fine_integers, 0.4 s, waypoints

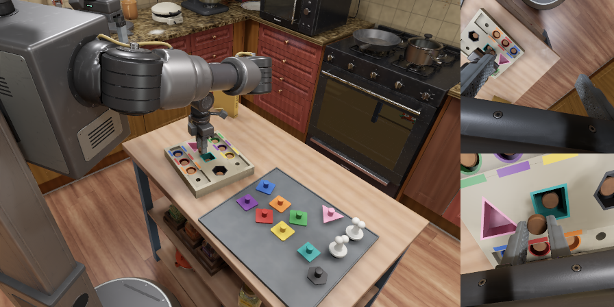R 490 -169 73, -1 0 -100, -59 -81 1, 26. L 315 15 490, 0 0 -100, 0 100 0, 110. Base. Camera -353 -615 832, 72 28 -64, 38 -92 2
49001,-16941,7283,29853,-9647,-98,2557,31499,1532,49048,-14,31414,13,11000,0,0,0

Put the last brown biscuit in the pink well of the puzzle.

52829,-12180,6437,29865,-9652,-25,2363,31507,1484,49047,-13,31417,4,11000,1,-2,2
